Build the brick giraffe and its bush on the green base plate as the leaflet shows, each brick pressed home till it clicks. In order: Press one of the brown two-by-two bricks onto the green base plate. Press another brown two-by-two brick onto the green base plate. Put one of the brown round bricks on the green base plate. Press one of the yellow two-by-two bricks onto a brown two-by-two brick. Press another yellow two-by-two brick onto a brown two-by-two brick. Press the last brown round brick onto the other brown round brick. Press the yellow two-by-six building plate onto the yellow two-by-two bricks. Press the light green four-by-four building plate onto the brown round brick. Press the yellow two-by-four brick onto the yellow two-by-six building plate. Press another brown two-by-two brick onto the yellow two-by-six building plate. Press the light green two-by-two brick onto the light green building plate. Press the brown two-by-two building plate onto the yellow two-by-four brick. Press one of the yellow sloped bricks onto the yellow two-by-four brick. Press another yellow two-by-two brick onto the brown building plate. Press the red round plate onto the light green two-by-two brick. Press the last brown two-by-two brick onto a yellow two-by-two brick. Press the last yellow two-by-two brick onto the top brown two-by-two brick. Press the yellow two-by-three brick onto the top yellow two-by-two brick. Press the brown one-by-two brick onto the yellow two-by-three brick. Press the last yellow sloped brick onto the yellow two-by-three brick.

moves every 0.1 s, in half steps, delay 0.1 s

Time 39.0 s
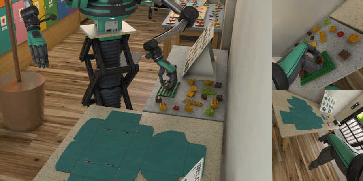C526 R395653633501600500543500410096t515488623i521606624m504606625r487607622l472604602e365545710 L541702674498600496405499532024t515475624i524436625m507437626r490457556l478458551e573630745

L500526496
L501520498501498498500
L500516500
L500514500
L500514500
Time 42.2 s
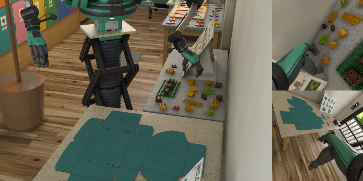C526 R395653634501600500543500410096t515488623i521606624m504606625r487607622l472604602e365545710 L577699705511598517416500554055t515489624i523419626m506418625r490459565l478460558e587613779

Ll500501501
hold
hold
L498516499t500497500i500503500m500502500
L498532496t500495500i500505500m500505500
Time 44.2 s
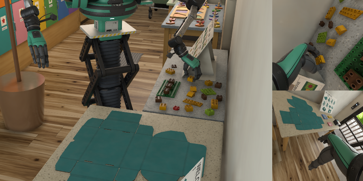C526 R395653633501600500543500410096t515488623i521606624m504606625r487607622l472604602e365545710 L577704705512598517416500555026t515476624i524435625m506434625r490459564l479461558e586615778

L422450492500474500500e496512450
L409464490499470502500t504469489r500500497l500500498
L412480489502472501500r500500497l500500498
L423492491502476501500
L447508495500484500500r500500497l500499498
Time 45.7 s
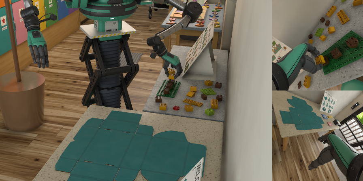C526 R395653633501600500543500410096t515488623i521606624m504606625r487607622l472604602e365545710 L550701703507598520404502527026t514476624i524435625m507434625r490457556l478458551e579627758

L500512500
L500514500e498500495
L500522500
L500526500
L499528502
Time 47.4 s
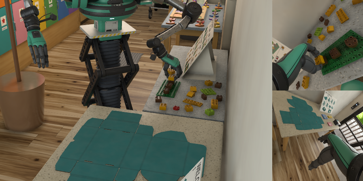C526 R395654633501600500543500410096t515488623i521606624m504606625r487607622l472604602e365545710 L550703703507598520404502527026t513476624i524436625m507435624r490457556l478458551e579628758

L500502500501492498500
L500504500
L500506500t504468489m499513495
L500506500
hold
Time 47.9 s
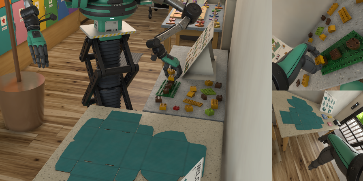C526 R395653633501600500543500410096t515488623i521606624m504606625r487607622l472604602e365545710 L550703703507598520403502522026t512476624i524437625m507435624r490457556l478458551e578629757

hold
L500512500
L500520500
L499522502
L501520503
L501522503
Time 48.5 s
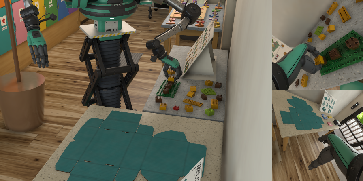C526 R395653634501600500543499410096t515488623i521606624m504606625r487607622l472604602e365545710 L550705703507598520402503522025t511476624i524437625m507435624r490457556l478458551e578629757

L501520503
L501514503
L501510503
L501510503
hold
hold
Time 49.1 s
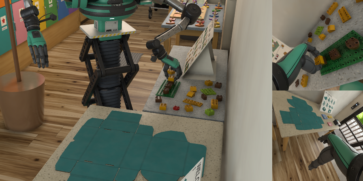C526 R395653634501600500543500410096t515488623i521606624m504606625r487607622l472604602e365545710 L550705703507598520402503522025t511476624i523437625m507435624r490457556l478458551e578629757

L499504502t503483496i499508498m499507498
L499500502t499500500i500501500m500501500
L499500502t500501500i500499500m500499500
L499496502t500501500i500499500m500499500
L499480502t500501500i500498500m500498500e507488499
L506462501499498502500t500502500i500497500m500498500e512478502
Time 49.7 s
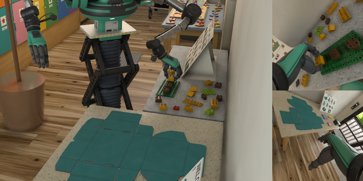C526 R395653633501600500543500410096t515488623i521606624m504606625r487607622l472604602e365545710 L550704703507598520402502522030t511479624i524435625m507433624r490457556l478458551e578629757

L533448498497490501500t502507500i500489500m500491500r500502504l500501503
L562446496495482502500t503506500i500489500
L588462495490474501500t503503500m499493501r500502507l501502506
L604482495487468502500l500501504
L609494495487464502500r500500504l500500503
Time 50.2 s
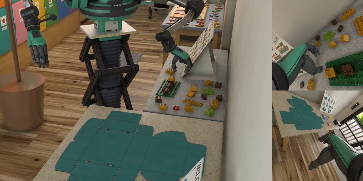C526 R395653633501600500543500410096t515488623i521606624m504606625r487607622l472604602e365545710 L565693702503599515400502507046t514485624i524423625m507424625r490459561l479460555e583622763

L610500496486460501500m500499500r500500502l500500502
L608504499487460499500t501500500r500500502e508480523
L605508505488464498500r500500502
L593516511489470499500l500500501
L575530517492476498500
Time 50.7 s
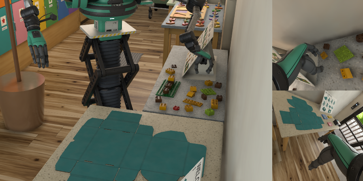C526 R395653633501600500543500410096t515488623i521606624m504606625r487607622l472604602e365545710 L593694701499600504404500473047t515484624i524423625m506423625r490459565l478460558e585617771

L547536515495484497500
L518536508497492498500
L503524502l501501501
L500508500498498499500
L500500500
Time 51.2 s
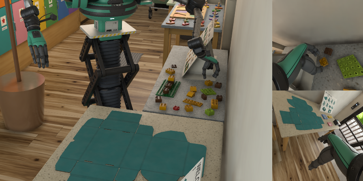C526 R395653633501600500543500410096t515488623i521606624m504606625r487607622l472604602e365545710 L602702704500600500407500463047t515484624i524423625m506422625r490459566l479461559e585619772

hold
L500502500
L500516500
L498530499
L498534499
L498532499
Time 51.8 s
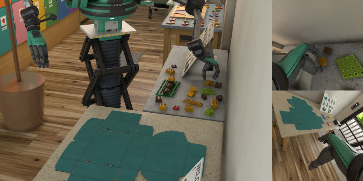C526 R395653633501600500543500410096t515488623i521606624m504606625r487607622l472604602e365545710 L602705703500600500407500462047t515484624i524423625m506422625r490459566l479461560e584620771

L500522500
L499512502
hold
L500502500
hold
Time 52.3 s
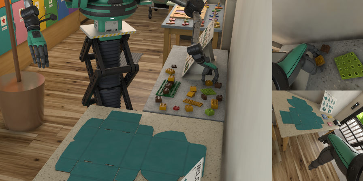C526 R395653633501600500543500410096t515488623i521606624m504606625r487607622l472604602e365545710 L601710704500600500407500462047t515484624i524423625m506422625r490459566l479461560e583622770

hold
Lt500497500i500503500m500503500
Lt500495500i500505500m500505500
Li500505500m500505500
Lt500496500i500505500m500505500
Lt500497500i500505500m500505500
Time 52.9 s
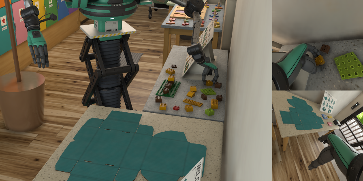C526 R395653633501600500543500410096t515488623i521606624m504606625r487607622l472604602e365545710 L602710703500600500407500462038t515480624i524427625m506427625r490459566l479461560e583622770

Lt500497500i500505500m500505500
Lt500497500i500505500m500505500
Lt500496500i500505500m500505500
Lt500501500i500501500m500505500
Lt501490498i499505499m500505498r500500499l500500499
Lt502477494i498510497m499509496r500500497l500500497
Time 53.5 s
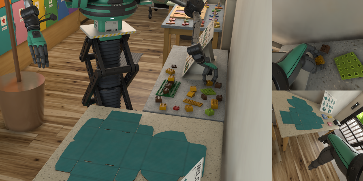C526 R395653633501600500543500410096t515488623i521606624m504606625r487607622l472604602e365545710 L602710703500600500407500462029t515478624i524434626m506434626r490459566l479461560e583622770

Lt503467489i498514495m499513494l501500497
Lm499513494r500500497
Lt502469489i498516495m500515494r500500497l501499497
hold
Lr500500497
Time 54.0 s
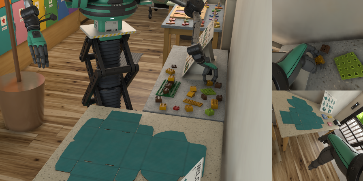C526 R395653633501600500543500410096t515488623i521606624m504606625r487607622l472604602e365545710 L602710703500600500407500462026t515475624i523435625m507435625r490459561l479461555e583622770

Lr500500497l500500498
L500494500
L497474501r500499497l500500498
L491450500500502500500e510474510
L462444490500512500500
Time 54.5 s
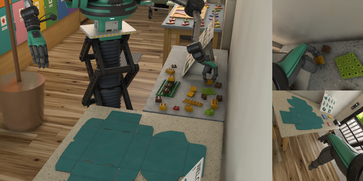C526 R395653633501600500543500410096t515488623i521606624m504606625r487607622l472604602e365545710 L601707703500600500407500462026t515475624i523435625m507435625r490459558l479460552e584622770

L428448480500524500500r499499499l500499499
L404464475500534500500
L394476472498540499500
L392484471500544500500
L392486471500546500500r500499499l500499499e495508472
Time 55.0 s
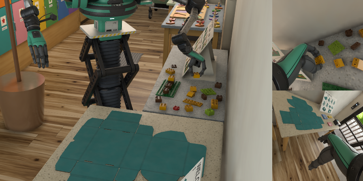C526 R395653633501600500543500410096t515488623i521606624m504606625r487607622l472604602e365545710 L579696697500600499401500489026t515475624i523435625m507434625r490458556l478459551e585619770

L392488471499544502500e494508467
L392488471497542501500e489514462
L400494473499536502500
L413502476499528502500
L440516484499520502500
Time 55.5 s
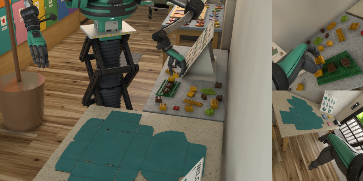C526 R395653633501600500543500410096t515488623i521606624m504606625r487607622l472604602e365545710 L552693690499600498403500526026t515475624i523435625m507434625r490457556l478458550e582623761

L468524491500510500500
L488518498500504500500
hold
hold
L500500500
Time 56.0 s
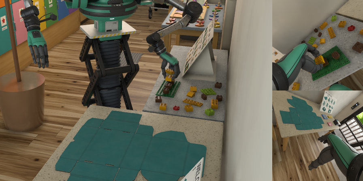C526 R395653633501600500543500410096t515488623i521606624m504606625r487607622l472604602e365545710 L545697688499600498406500533026t515475624i523435625m507434625r490457556l478458550e579627757

L500502500
L500512500500498500500
L502522501501496498500
L502524501
L502518501
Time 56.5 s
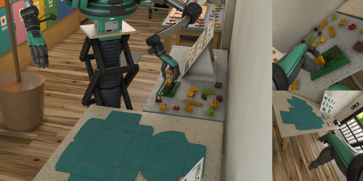C526 R395653633501600500543500410096t515488623i521606624m504606625r487607622l472604602e365545710 L545700689500600498405500531026t515475624i523435625m507434625r490457556l478458550e579628756

L500514500
L500514500
L500516500e498500495
L500520500t504469489m498516493
L500524500
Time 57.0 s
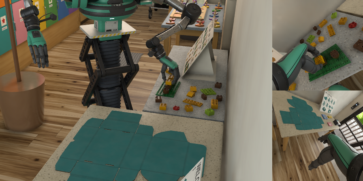C526 R395653634501600500543499410096t515488623i521606624m504606625r487607622l472604602e365545710 L545703688500600498405501531026t514475624i523435625m507435625r490457556l478458550e578629756

L500528500
hold
L501526503
L501520503
L501514503
hold
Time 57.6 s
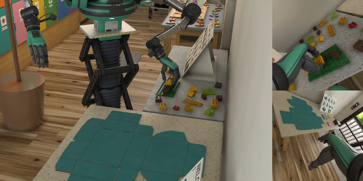C526 R395653634501600500543499410096t515488623i521606624m504606625r487607622l472604602e365545710 L545703688500600498405501531025t514476624i523436625m505436624r490457556l478458550e578629756

hold
hold
L499504502
L499496502
L500494500502500501500
L500496500503500499500
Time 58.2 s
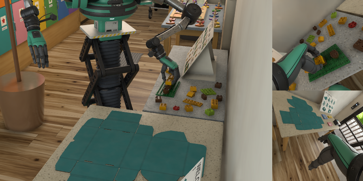C526 R395654633501600500543500410096t515488623i521606624m504606625r487607622l472604602e365545710 L545703688500600499405500531026t515476624i523435625m505436625r490457556l478458550e578629756

L498500499
L498504499t502469489m500514494
L500506500
L502506501
hold
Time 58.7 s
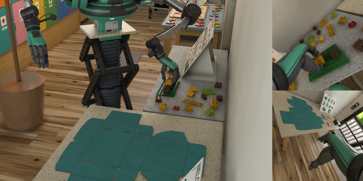C526 R395653633501600500543500410096t515488623i521606624m504606625r487607622l472604602e365545710 L545703688500600499405501531026t515476624i523435625m506436625r490457556l478458550e578629755

L502506501
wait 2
L501500503
L501494503
L502494501497498501500
L502496501
L501502503
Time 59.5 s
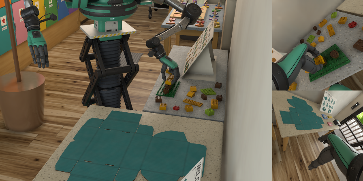C526 R395653633501600500543500410096t515488623i521606624m504606625r487607622l472604602e365545710 L545703688500600499405500531026t515476624i523436625m506435625r490457556l478458550e578629756

L499504502
L500506500
L500506500
hold
hold
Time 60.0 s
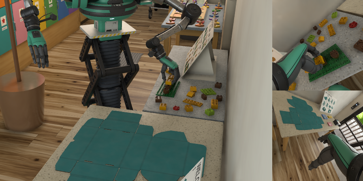C526 R395653633501600500543500410096t515488623i521606624m504606625r487607622l472604602e365545710 L545703689500600498405501531026t514476624i523436625m506436625r490457556l478458550e578629756

L500498500500500500500
L500494500
L501494498501500498500
hold
L498502499501500498500
L500506500
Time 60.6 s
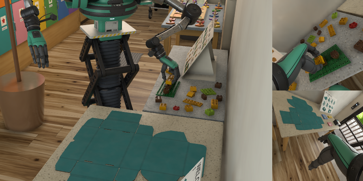C526 R395653633501600500543500410096t515488623i521606624m504606625r487607622l472604602e365545710 L545702688501600499405501531026t514476624i523436625m506435625r490457556l478458550e578629756

L500506500
L500506500
hold
hold
L500498500
L500494500
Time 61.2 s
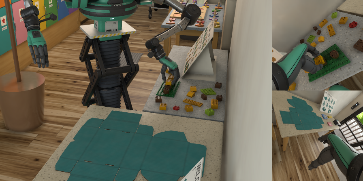C526 R395653633501600500543500410096t515488623i521606624m504606625r487607622l472604602e365545710 L545703688501600499405502531026t514476624i523436625m506435625r490457556l478458550e577630755

L500494500498498499500
hold
L499502502
L499504502
L500506500
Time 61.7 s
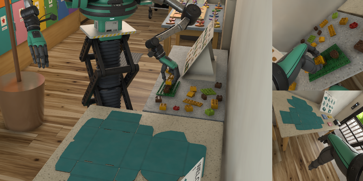C526 R395653633501600500543500410096t515488623i521606624m504606625r487607622l472604602e365545710 L545703688502600498405502530026t514476624i523436625m506435625r490457556l478458550e577630755

L500506500e500496496
hold
hold
hold
L500512500
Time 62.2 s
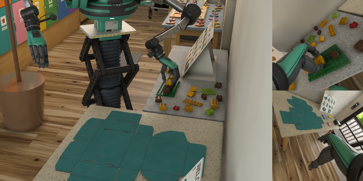C526 R395653633501600500543500410096t515488623i521606624m504606625r487607622l472604602e365545710 L545703688502600498405502530026t514476624i523436625m506435625r490457556l478458550e577629755

L500518500
L500522500
L500520500
L502520501
hold
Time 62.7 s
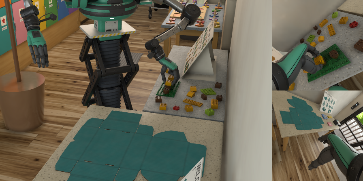C526 R395653634501600500543499410096t515488623i521606624m504606625r487607622l472604602e365545710 L545704688502600497404503530025t514476624i523436625m506436624r490457556l478458550e577630755

L500514500
L499510502
L499510502
L500510500
hold
hold
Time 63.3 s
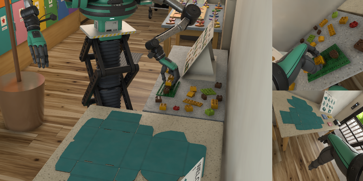C526 R395653634501600500543500410096t515488623i521606624m504606625r487607622l472604602e365545710 L545704688502600498404502530026t514476624i523436625m506436624r490457556l478458550e577630755

L500504500t502483496i499508498m500507498
L500500500t500501500i500501500m500501500
L500498500i500499500m500499500
L499496502t500501500i500498500m500499500
L499480502t500501500i500498500m500498500
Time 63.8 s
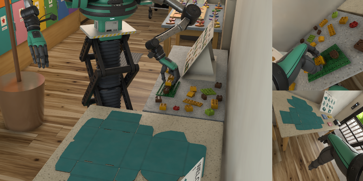C526 R395653633501600500543500410096t515488623i521606624m504606625r487607622l472604602e365545710 L545704688502600498405502530030t514479624i523434625m506434625r490457556l478458550e577630755

L505460498t500502500i500497500m500498500
L530450483505512498500t501507500i500491500m500491500r500501504l500501503
L561454466511524497500t501505500i500490500m500490500r500501503e525454509
L584472453515534494500r500502507l501502506e524452511
L591488448516542493500i501497500r500501504l501501503e517460510
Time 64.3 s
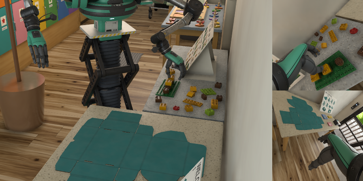C526 R395653633501600500543500410096t515488623i521606624m504606625r487607622l472604602e365545710 L554694684504600503409502541045t514484624i523425626m506425625r490458559l478459553e581624756

L595498446517548491500m501499500e512468507
L597504447517552487500r500500502l500500502e509476500
L597506447516554484500t500499500r500500502l500500503e506480494
L594508448514554483500r500500502l500500502
L595506446513552482500r500500502l500500502
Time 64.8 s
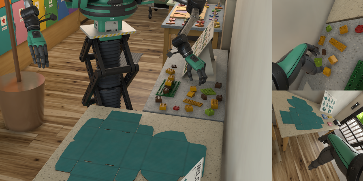C526 R395653633501600500543500410096t515488623i521606624m504606625r487607622l472604602e365545710 L580694670519597515436501577046t515484624i524423626m507423625r490459564l478460558e584616757

L593510449510548483500
L587514453506540485500
L576518460503532486500r500500501
L550526473500522491500
L528532486500512496500
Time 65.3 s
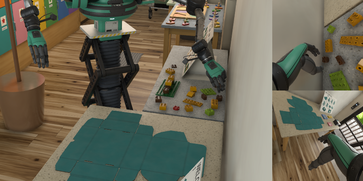C526 R395653633501600500543500410096t515488623i521606624m504606625r487607622l472604602e365545710 L603698657537592513468500595046t515484624i524423626m507423625r490459566l478460559e582615752

L509524496499506497500
hold
hold
L500500500
L500504500
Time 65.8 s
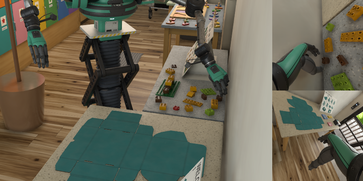C526 R395653633501600500543500410096t515488623i521606624m504606625r487607622l472604602e365545710 L605702656539591511472500596046t515484624i524423626m507423625r490459566l478460559e581617750

L502520501e495502488
L503536502500498500500
L504538500
L502534501
L502520501
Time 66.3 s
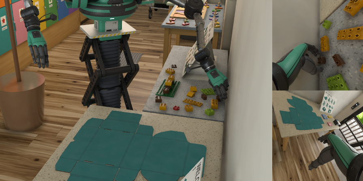C526 R395654633501600500543500410096t515488623i521606624m504606625r487607622l472604602e365545710 L606709656539591512471500596046t515484624i524423626m507423625r490459566l478460559e579619748

L499512502
L500504500i500499500
hold
hold
Lt500497500i500503500m500502500
Lt500495500i500505500m500504500
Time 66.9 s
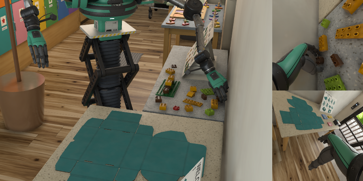C526 R395653633501600500543500410096t515488623i521606624m504606625r487607622l472604602e365545710 L606710656539591511471501596045t515484624i524424625m507423625r490459566l478460559e578621747

Lm500504500
Lt500496500i500505500m500504500
Lt500496500i500505500m500504500
Li500505500m500504500
Lt500497500i500506500m500504500
